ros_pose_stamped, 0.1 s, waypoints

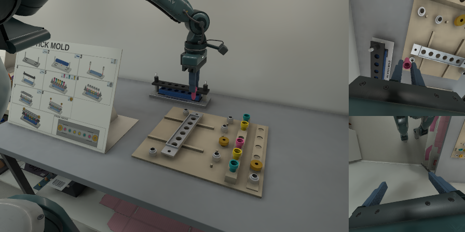R 317 -153 492, 0 0 -100, 0 100 0, 110. L 257 633 113, 0 0 -100, -33 -95 0, 21. Base. Camera 246 -42 425, -7 84 -54, 100 8 0
right_pose: {position: {x: 0.3168, y: -0.1534, z: 0.4923}, orientation: {x: 0.000, y: -1.000, z: -0.001, w: 0.000}}
right_gripper: {position: 0.1100}
left_pose: {position: {x: 0.2570, y: 0.6334, z: 0.1131}, orientation: {x: 0.986, y: -0.166, z: 0.002, w: 0.001}}
left_gripper: {position: 0.0212}
base: {forward: 0.0000, left: 0.0000, turn_left: 0.000}

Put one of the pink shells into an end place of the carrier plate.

right_pose: {position: {x: 0.3170, y: -0.1535, z: 0.4922}, orientation: {x: 0.000, y: -1.000, z: -0.001, w: 0.000}}
left_pose: {position: {x: 0.2212, y: 0.6740, z: 0.1171}, orientation: {x: 0.987, y: -0.158, z: 0.001, w: 0.000}}
left_gripper: {position: 0.0153}
base: {forward: -0.0001, left: -0.0002, turn_left: 0.000}
